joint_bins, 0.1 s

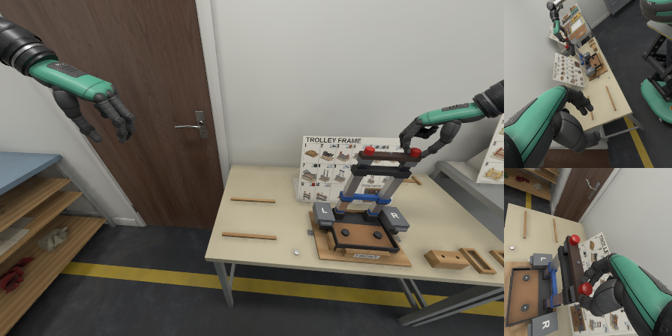R joints 116 64 -108 66 127 -74 -55, 551 -407 1121, -1 0 -100, 61 79 -1, 19, tips 15 30 124, 24 63 125, 6 64 125, -10 40 66, -22 39 59. L joints 72 69 -31 93 117 -106 -47, 411 336 1210, 0 0 -100, -17 99 0, 38, tips 15 -20 125, 24 -73 125, 7 -74 126, -10 -40 66, -21 -39 60. Torso joints 306. Base. Head 5 35. Camera 119 9 1374, 78 7 -62, 9 -100 -1

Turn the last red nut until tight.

137 134 121 148 98 141 184 5 128 128 128 128 128 128 128 128 128 128 128 128 128 128 128 128 127 127 126 127 128 127 102 128 128 128 128 128 128 128 128 128 128 128 128 128 128 128 128 128 128 128 128 128
